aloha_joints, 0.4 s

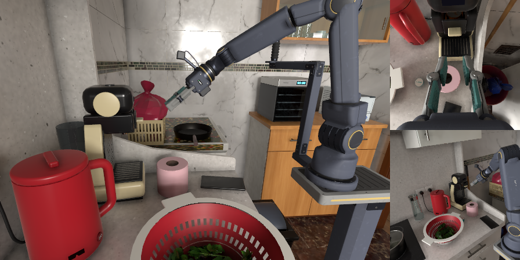R joints -14 10 -49 111 68 40 94, 577 -149 286, 76 10 -64, 13 -99 0, 27. Camera 562 497 412, -9 -95 -31, -100 9 2
[-0.246, 0.168, -0.858, 1.942, 1.182, 0.697, 1.635, 0.28]

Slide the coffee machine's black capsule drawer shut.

[-0.274, 0.091, -0.883, 1.936, 1.044, 0.705, 1.744, 0.88]
